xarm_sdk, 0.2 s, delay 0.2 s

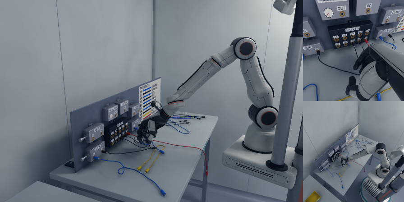R 553 379 925, 2 52 -86, 93 -33 -18, 12, tips 24 43 154, 24 91 157, 9 62 105, -14 57 93, -30 55 85. Base. Camera -225 1230 1471, 62 -74 -26, -77 -64 1
arm.set_servo_cartesian([553.2, 378.9, 924.8, -168.4, -29.1, 64.6])
arm.set_gripper_position(73)
arm.move_thumb(24.1, 43.0, 154.3)
arm.move_index(24.5, 90.7, 156.9)
arm.move_middle(8.9, 61.5, 104.9)
arm.move_ring(-14.0, 57.0, 93.4)
arm.move_little(-30.1, 55.0, 84.8)
base.move(0.0, 0.0, 0.0)

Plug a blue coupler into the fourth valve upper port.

arm.set_servo_cartesian([478.8, 434.1, 917.8, -171.7, -33.0, 93.4])
arm.set_gripper_position(76)
arm.move_thumb(24.1, 43.1, 154.2)
arm.move_index(24.7, 91.1, 156.7)
arm.move_middle(8.8, 61.8, 105.3)
arm.move_ring(-14.1, 56.9, 93.5)
arm.move_little(-29.7, 55.0, 84.8)
base.move(-0.1, 0.2, 0.0)
